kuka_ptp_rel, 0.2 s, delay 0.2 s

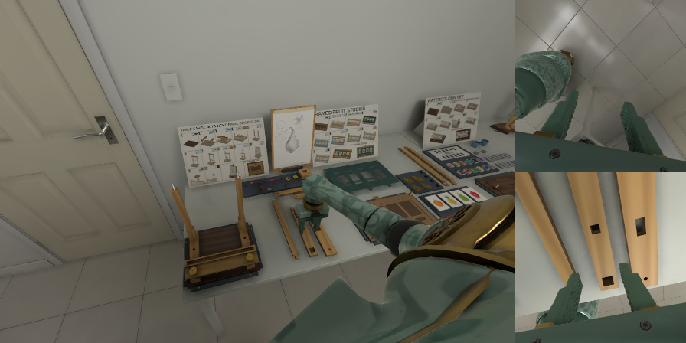R joints 9 41 -12 74 77 -102 -127, 344 -458 77, -12 5 -99, -39 -92 0, 48. L joints 51 80 -49 118 122 -114 -6, 354 401 369, -1 0 -100, 98 18 -1, 54. Torso joints 470. Base. Head -35 42. Camera 98 -48 764, 61 -43 -67, -57 -82 0

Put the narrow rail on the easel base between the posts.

R: PTP_REL {A1 0.85, A2 -0.37, A3 -0.33, A4 -1.58, A5 -0.11, A6 -0.06, A7 -0.73}
L: PTP_REL {A1 0.08, A2 -0.15, A3 -0.03, A4 -0.05, A5 0.04, A6 -0.17, A7 0.15}
